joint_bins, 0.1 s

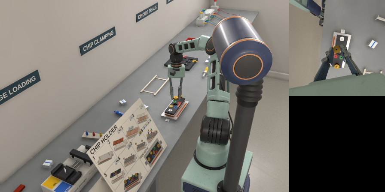R joints 77 47 42 81 -27 73 -148, 370 -404 131, -8 16 -98, 90 43 0, 27. Torso joints 389. Base. Camera -154 841 1011, 43 -72 -55, -87 -49 -4

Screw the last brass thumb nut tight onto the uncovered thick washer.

128 128 128 128 128 128 128 38 128 130 137 128
